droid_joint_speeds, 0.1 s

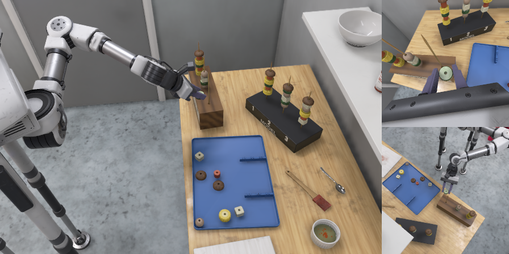R joints -62 108 90 128 120 61 -76, 770 -39 187, 70 -7 -71, -10 -100 0, 33. Torso joints 492. Base. Camera 277 -837 1044, 33 58 -74, 84 -54 -5

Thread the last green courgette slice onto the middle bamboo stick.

[-0.42, -0.12, -0.45, -0.32, -0.83, -0.25, 1.39, 0.71, 0.004, 0.000, 0.000, 0.00]
